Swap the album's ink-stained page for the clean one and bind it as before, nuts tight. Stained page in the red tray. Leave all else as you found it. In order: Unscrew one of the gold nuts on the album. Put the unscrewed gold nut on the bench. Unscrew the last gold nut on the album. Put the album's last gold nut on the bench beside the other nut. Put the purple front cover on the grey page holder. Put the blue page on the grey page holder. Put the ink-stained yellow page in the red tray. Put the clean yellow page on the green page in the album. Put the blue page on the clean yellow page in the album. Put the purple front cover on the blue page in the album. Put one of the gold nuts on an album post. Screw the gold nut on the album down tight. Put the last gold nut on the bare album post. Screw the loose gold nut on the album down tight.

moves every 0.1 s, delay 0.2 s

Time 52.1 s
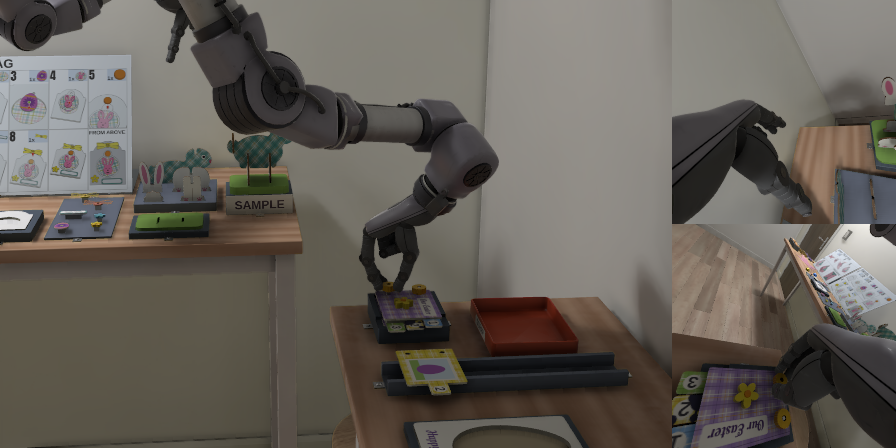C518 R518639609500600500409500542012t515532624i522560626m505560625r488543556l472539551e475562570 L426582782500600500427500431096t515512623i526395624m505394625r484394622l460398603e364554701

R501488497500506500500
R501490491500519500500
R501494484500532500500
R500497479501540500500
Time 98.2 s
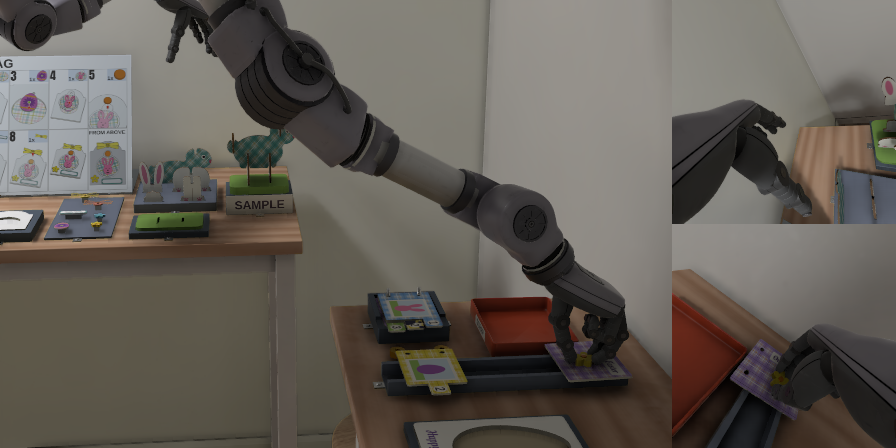C518 R578643557501600505599499515016t515531624i522563625m505562624r488542558l472540552e484554548 L426582782500600500427500431096t515512623i526395624m505394625r484394622l460398603e364554701

Rt500499500i500501500m500501500
hold
Rt500499500i500501500m500502500
Rt500499500i500501500
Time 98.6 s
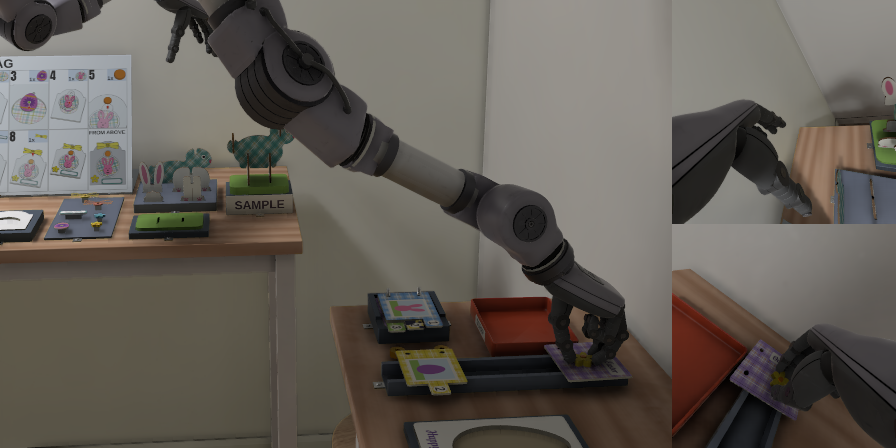C518 R578643557501600505599499515019t515530624i522564625m505563625r488542558l472540552e484554548 L426582782500600500427500431096t515512623i526395624m505394625r484394622l460398603e364554701

Rt500497500i500503500m500503500
Rt500494500i501506500m500506500r500499502l500499502
Rr500499505l500499504
Rr500499505l500499505
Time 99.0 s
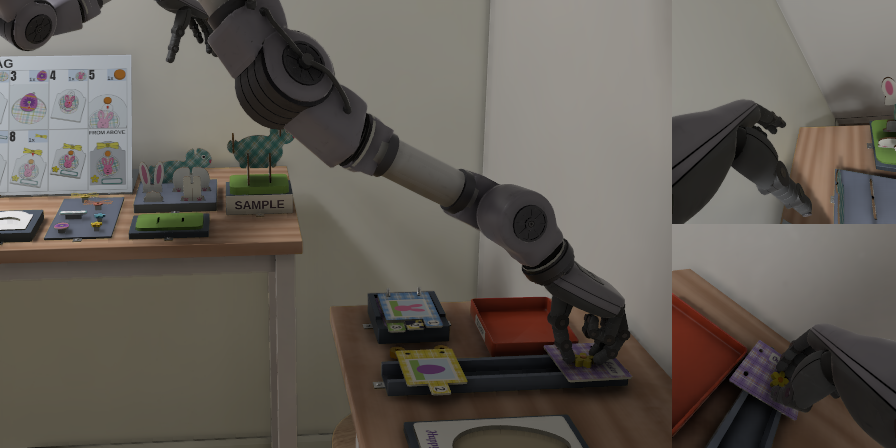C518 R578643557501600505599499515025t515527624i522567625m505567625r488541559l472539553e484554548 L426582782500600500427500431096t515512623i526395624m505394625r484394622l460398603e364554701

Rr500499505l500499504
Rl500499503
R500499500r500500502
R500496500
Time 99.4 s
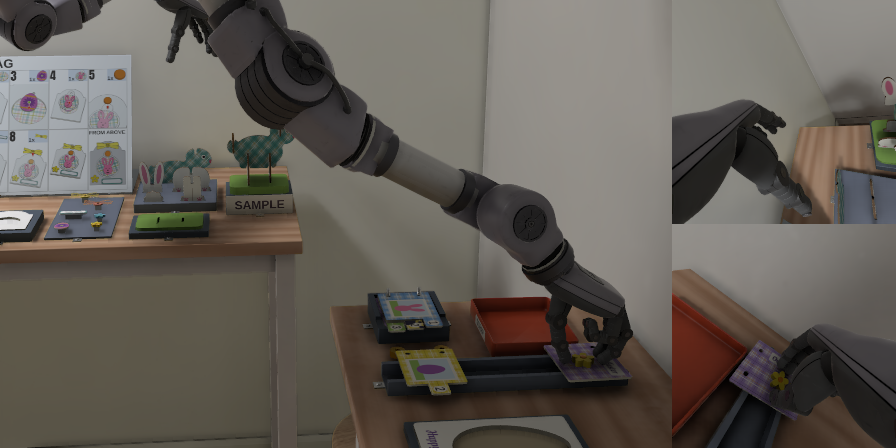C518 R578643557501600505599499515032t514524624i523571625m505570625r489540565l473538558e484554548 L426582782500600500427500431096t515512623i526395624m505394625r484394622l460398603e364554701

R500493500t501499500
R500491499
R500491500
hold
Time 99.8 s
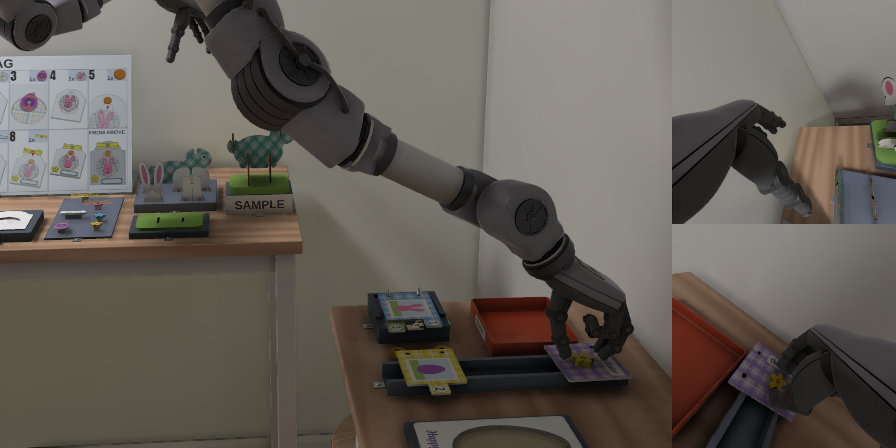C518 R578641557501600504599499515033t515523624i523571625m505570625r489540566l473538559e483554545 L426582782500600500427500431096t515512623i526395624m505394625r484394622l460398603e364554701

hold
hold
Rt500499501i500502501
Rt500492501i501510502m500492496
Rt499480502i502522502m500477477
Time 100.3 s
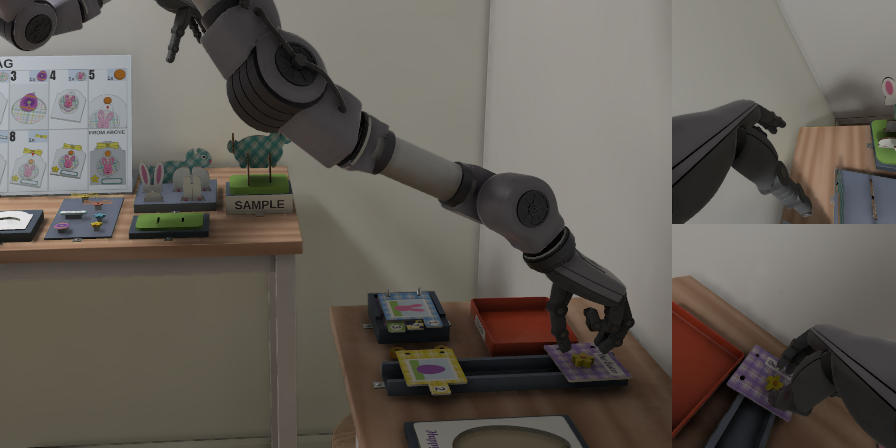C518 R578639557501600505599499515033t515522624i523571625m505570625r489540566l473538559e482554544 L426582782500600500427500431096t515512623i526395624m505394625r484394622l460398603e364554701

Rt500471499i503528499m500476462
Rt500474497i502523497m500485462
Rm500495477
Rt500493498m500498490
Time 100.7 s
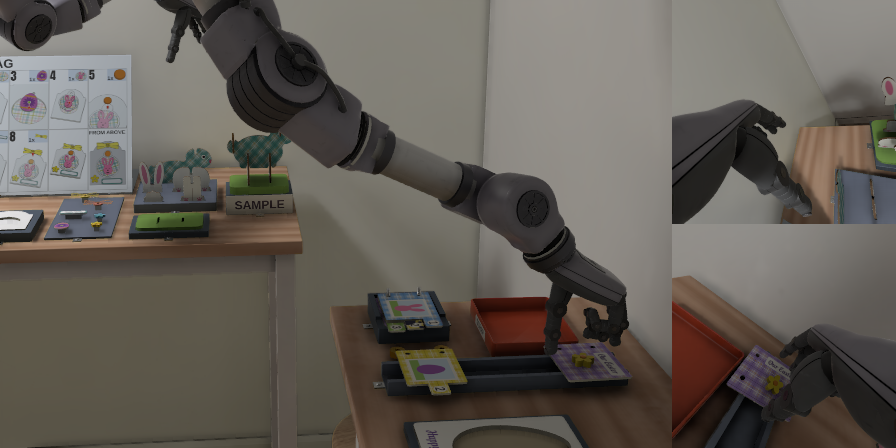C518 R578639557501600505599499515062t515495625i525600626m505545588r489540566l473538559e482554544 L426582782500600500427500431096t515512623i526395624m505394625r484394622l460398603e364554701

Rm500499494
Rm500500495
hold
hold
